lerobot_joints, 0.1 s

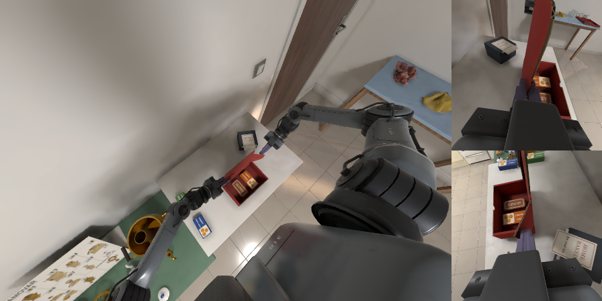R joints -6 71 -30 86 -55 29 -4, 285 -398 177, 3 71 -71, 100 -4 0, 0. L joints 30 19 -80 80 -28 8 22, 314 -154 168, -9 -90 -43, -100 10 0, 8. Torso joints 656. Base. Head -43 68. Camera 202 -39 964, 27 -26 -93, -68 -73 0
{"right_j1.pos": -5.9, "right_j2.pos": 71.2, "right_j3.pos": -30.0, "right_j4.pos": 85.6, "right_j5.pos": -55.2, "right_j6.pos": 29.0, "right_j7.pos": -3.7, "right_grip.pos": 0, "left_j1.pos": 30.1, "left_j2.pos": 19.1, "left_j3.pos": -79.6, "left_j4.pos": 80.2, "left_j5.pos": -27.6, "left_j6.pos": 7.9, "left_j7.pos": 21.8, "left_grip.pos": 8, "t1.pos": 656.0, "forward.pos": 0.0, "left.pos": 0.0, "turn_left.pos": 0.0, "pan.pos": -43.1, "tilt.pos": 68.0}

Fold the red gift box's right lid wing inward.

{"right_j1.pos": -10.8, "right_j2.pos": 71.9, "right_j3.pos": -28.1, "right_j4.pos": 90.9, "right_j5.pos": -51.1, "right_j6.pos": 26.8, "right_j7.pos": -0.5, "right_grip.pos": 0, "left_j1.pos": 29.6, "left_j2.pos": 19.3, "left_j3.pos": -79.2, "left_j4.pos": 80.7, "left_j5.pos": -26.9, "left_j6.pos": 7.1, "left_j7.pos": 22.2, "left_grip.pos": 0, "t1.pos": 655.9, "forward.pos": 0.0, "left.pos": 0.0, "turn_left.pos": 0.0, "pan.pos": -43.0, "tilt.pos": 68.0}
